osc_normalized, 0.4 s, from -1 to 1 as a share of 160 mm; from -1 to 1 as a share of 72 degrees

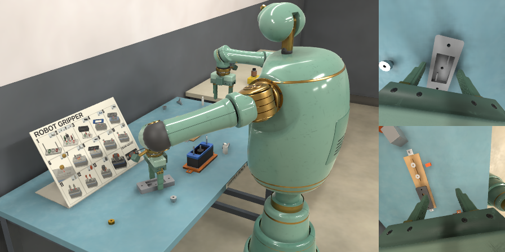R 445 -304 182, 1 -1 -100, -100 -2 -1, 66. L 439 261 22, 0 0 -100, 84 -54 0, 76. Base. Camera -373 1303 845, 49 -77 -41, -85 -53 -2

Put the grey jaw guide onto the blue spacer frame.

[0.000, 0.000, 0.000, 0.000, 0.000, 0.000, -0.19, 0.000, 0.005, -0.036, 0.000, 0.000, 0.000, -0.38, 0.000, 0.000, 0.000]
